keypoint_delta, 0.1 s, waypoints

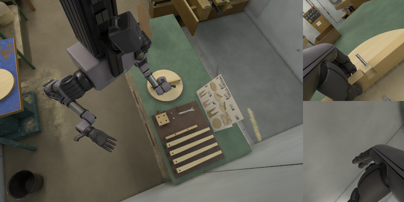R -209 992 177, 49 -83 -28, 68 56 -47, 96, tips 15 -12 123, 26 105 124, 5 106 125, -16 106 122, -40 102 103. L 183 1476 827, -4 99 14, 19 15 -97, 14, tips 16 -33 124, 22 -62 125, 5 -61 125, -12 -60 121, -30 -58 109. Base. Camera 2409, 5 92 40, 100 -5 0

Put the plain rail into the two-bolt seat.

R501500500t500500500r500500500 L496513502499497512505502485t503467484i499518493m500508496r500505499l499501500 B500500500
